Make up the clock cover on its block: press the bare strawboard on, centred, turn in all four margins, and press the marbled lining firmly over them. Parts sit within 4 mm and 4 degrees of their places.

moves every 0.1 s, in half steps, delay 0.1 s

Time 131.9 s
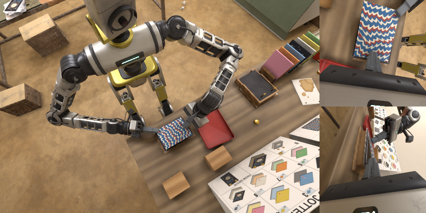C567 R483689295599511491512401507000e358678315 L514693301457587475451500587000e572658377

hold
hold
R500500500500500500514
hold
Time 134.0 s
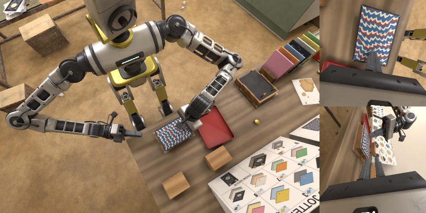C567 R464683289599511491512401507014e345646302 L510691298475596486451500587000e568657364

L459508476517500469500
L467512481515500473500
L478510489511500480500
L488510493507500488500
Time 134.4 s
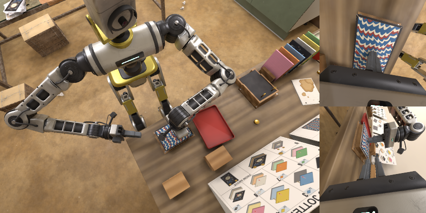C567 R463683289599511491512401507014e345645302 L503693294496600498451500587000e557655344

L494514498
L498514500
L500514500
L500516500
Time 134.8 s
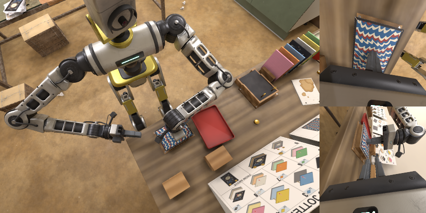C567 R463683289599511492512401507014e345645302 L502694293500600500451500587000e554655341

hold
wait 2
R490486490500500500540 L500494500500500500540
R479472481500500500540 L502470502500500502540
R477466479500500500538 L510444508496500508540
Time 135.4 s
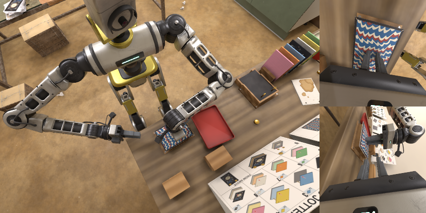C567 R462681288599511491512401507038e344644302 L502693293500600500451500587030e554655341

R481470483 L523432519491500516540e539474530
R488482489 L533430525487500523540
L539432530485500527529
L541436532485500527500
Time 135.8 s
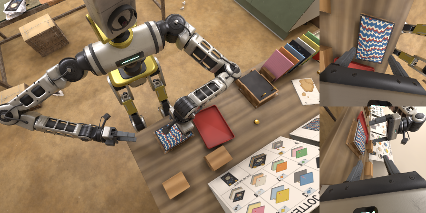C567 R459676285599511492512401507060e342637304 L507679298487599492451500587108e561651347

R500500500 L541436532485500527500
L533448525487500523500
L523462519491500518500
L512480509
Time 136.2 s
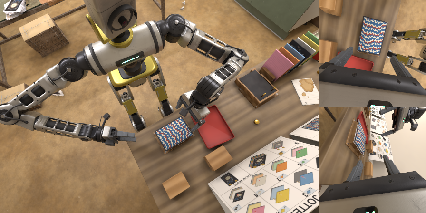C567 R459676285599511492512401507060e342637304 L515667304470594482450501587110e571649362

hold
hold
L500500500500500500500
hold
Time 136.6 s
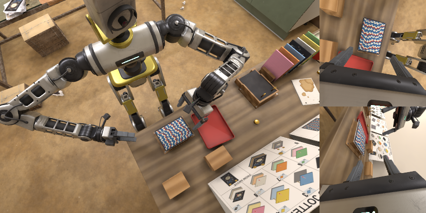C567 R458676285599511492512401507060e341637304 L515665304468593481450500587110e572648365

hold
hold
hold
hold
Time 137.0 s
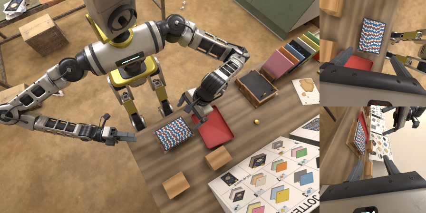C567 R458676285599511492512401507060e341637304 L516665304468593481450500587110e572648365

hold
hold
hold
hold
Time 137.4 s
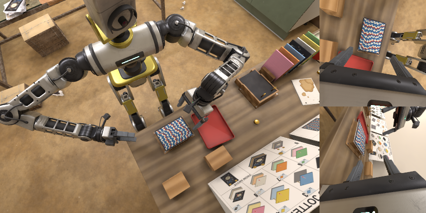C567 R458676285599511492512401507060e341637304 L516665304468593481450500587110e572648365

done
